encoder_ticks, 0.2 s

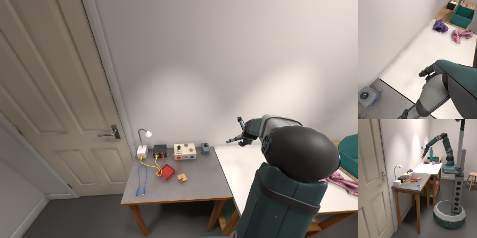R joints 28 15 108 32 69, 556 -223 285, 39 43 -82, 11 -90 -42, 72, tips 16 -12 123, 16 106 124, 6 43 74. Torso joints 655. Base. Camera 29 167 827, 84 -5 -54, -6 -100 0
2368,2217,3275,2414,2829,72,16,-12,123,16,106,124,6,43,74,655,0,0,2048

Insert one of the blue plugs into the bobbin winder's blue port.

2341,2202,3303,2382,2771,53,16,6,125,16,94,126,6,43,74,655,0,0,2048
